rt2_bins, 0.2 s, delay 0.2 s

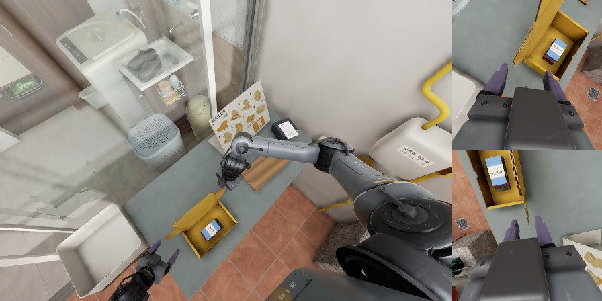R 385 -159 1103, 0 26 -97, 100 6 2, 36. L 328 172 1067, 32 -55 -77, -88 -48 -1, 76. Base. Camera 210 -38 1894, 36 -27 -89, -61 -79 0

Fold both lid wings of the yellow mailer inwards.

0 128 133 113 129 130 128 157 133 119 116 128 128 128 49 128 128 128
